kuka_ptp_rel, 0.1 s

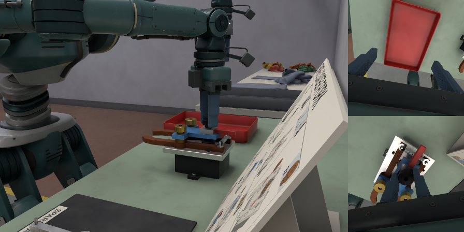R joints 89 11 -92 72 -90 87 -162, 521 -13 116, 0 0 -100, 69 -73 0, 29. L joints -41 132 40 99 119 -77 34, 458 299 231, 0 0 -100, 0 -100 0, 110. Torso joints 431. Base. Camera 727 -672 294, -40 89 -24, 91 40 -2

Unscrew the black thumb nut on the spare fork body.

R: GRIP(18.7)
